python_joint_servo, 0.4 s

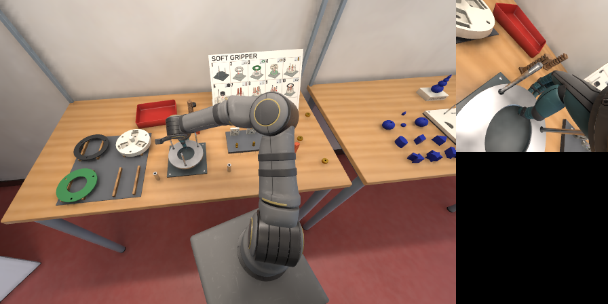R joints 30 50 61 104 -92 53 90, 545 105 43, -5 -1 -100, 97 -26 -5, 31, tips 13 16 105, 17 59 106, 3 59 105. Torso joints 524. Base. Camera 8 131 663, 55 -23 -80, -38 -93 0
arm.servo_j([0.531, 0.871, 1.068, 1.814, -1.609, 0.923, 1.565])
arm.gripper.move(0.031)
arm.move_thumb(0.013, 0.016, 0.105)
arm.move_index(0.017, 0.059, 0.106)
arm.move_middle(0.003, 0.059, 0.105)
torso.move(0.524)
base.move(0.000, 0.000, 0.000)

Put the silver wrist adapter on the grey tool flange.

arm.servo_j([0.547, 0.829, 1.106, 1.810, -1.553, 0.944, 1.526])
arm.gripper.move(0.038)
arm.move_thumb(0.013, 0.011, 0.105)
arm.move_index(0.017, 0.063, 0.106)
arm.move_middle(0.003, 0.064, 0.106)
